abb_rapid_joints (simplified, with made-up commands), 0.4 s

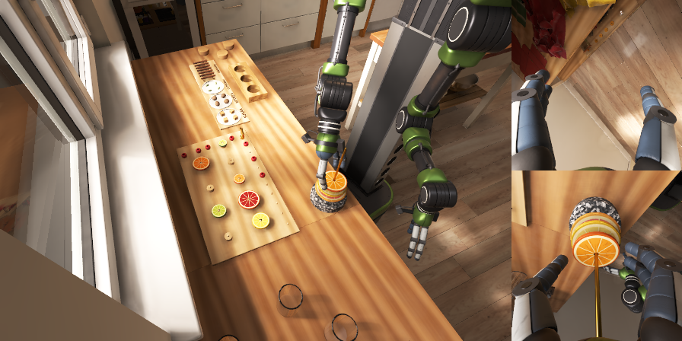R joints -43 29 100 0 -86 -153, 491 216 964, -12 30 -95, -93 -38 0, 83, tips 0 -52 146, 12 48 147, -12 48 147. L joints 48 -14 115 -10 -112 -15, 289 477 717, 31 34 -89, -76 -47 -45, 126, tips 0 75 145, 12 -74 147, -12 -74 147. Torso joints 555. Base. Camera 959 524 1640, -33 -52 -79, -84 54 0
T_ROB_R: MoveAbsJ [-42.7,29.2,100.2,0.4,-85.6,-152.5], v10, fine, tool0;
T_ROB_R: g_MoveTo 83.0;
T_ROB_R: Set_thumb [0.0,-51.8,145.7];
T_ROB_R: Set_index [11.5,48.2,147.0];
T_ROB_R: Set_middle [-11.5,48.4,147.0];
T_ROB_L: MoveAbsJ [48.0,-14.4,114.6,-9.8,-111.5,-15.2], v10, fine, tool0;
T_ROB_L: g_MoveTo 126.1;
T_ROB_L: Set_thumb [0.0,75.2,145.4];
T_ROB_L: Set_index [11.5,-74.1,146.5];
T_ROB_L: Set_middle [-11.5,-74.1,146.5];
Set_torso [554.8];
Set_base [0.0,0.0,0.0];

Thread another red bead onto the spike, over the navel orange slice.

T_ROB_R: MoveAbsJ [-40.5,29.0,100.6,1.6,-85.9,-154.2], v30, fine, tool0;
T_ROB_R: g_MoveTo 78.7;
T_ROB_R: Set_thumb [0.0,-45.2,145.7];
T_ROB_R: Set_index [11.5,44.3,147.1];
T_ROB_R: Set_middle [-11.5,44.4,147.1];
